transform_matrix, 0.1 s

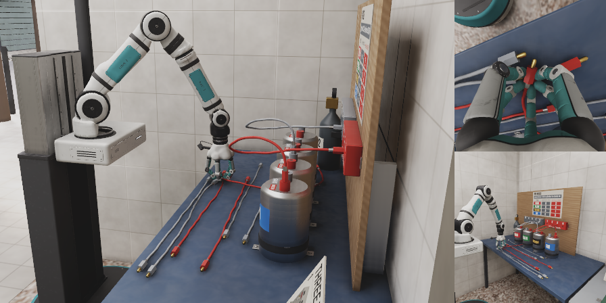R 476 220 15, 3 4 -100, 96 28 4, 20, tips 0 -23 145, 19 -3 144, 8 13 143, -8 14 142, -17 -5 143. Base. Camera 867 -1380 635, -21 93 -29, 97 23 0
matrix: -0.279 0.960 0.026 0.476 0.960 0.277 0.037 0.220 0.029 0.036 -0.999 0.015; gripper: 0.020; thumb: 0.000 -0.023 0.145; index: 0.019 -0.003 0.144; middle: 0.008 0.013 0.143; ring: -0.008 0.014 0.142; little: -0.017 -0.005 0.143
base: 0.000 0.000 0.000

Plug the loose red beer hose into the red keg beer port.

matrix: -0.279 0.960 0.028 0.477 0.960 0.277 0.037 0.220 0.028 0.037 -0.999 0.020; gripper: 0.005; thumb: 0.000 -0.014 0.142; index: 0.008 -0.003 0.139; middle: 0.006 0.009 0.140; ring: -0.005 0.008 0.139; little: -0.010 -0.004 0.140
